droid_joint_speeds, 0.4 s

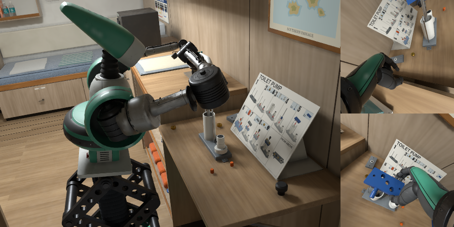R joints 117 23 -88 112 72 -83 93, 449 71 1060, 0 15 -99, 100 3 0, 50, tips 15 15 124, 24 80 125, 7 80 125, -10 43 55, -22 42 51. L joints 92 84 -77 96 114 -67 -42, 493 379 973, -1 -1 -100, -64 77 0, 11, tips 15 -28 124, 15 -66 126, 6 -44 74, -10 -40 66, -22 -39 60. Torso joints 221. Base. Camera 65 -1104 1550, 15 89 -42, 97 -21 -10

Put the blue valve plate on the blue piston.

[-0.01, -0.04, -0.01, -0.02, -0.01, 0.00, 0.02, 0.63, 0.004, 0.000, 0.000, 0.000, 0.000, 0.000, 0.000, 0.000, 0.000, 0.000, 0.000, 0.000, 0.000, 0.000, 0.000, 0.00, 0.00, 0.00, 0.00, 0.00, 0.00, -0.01, 0.88, 0.000, 0.000, 0.000, 0.000, 0.000, 0.000, 0.000, 0.000, 0.000, 0.000, 0.000, 0.000, 0.000, 0.000, 0.000, 0.001, 0.000, 0.000, 0.000]
